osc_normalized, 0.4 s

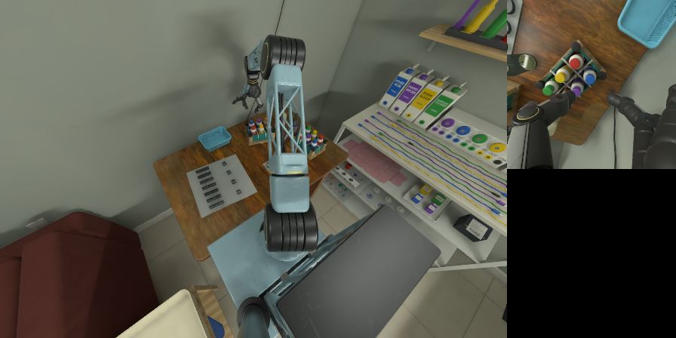R 821 -378 241, 3 2 -100, 91 41 4, 54, tips 0 -40 175, 30 125 157, 0 38 178, -30 119 162. Camera -1 163 948, 47 -32 -82, -56 -83 0

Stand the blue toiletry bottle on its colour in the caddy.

done
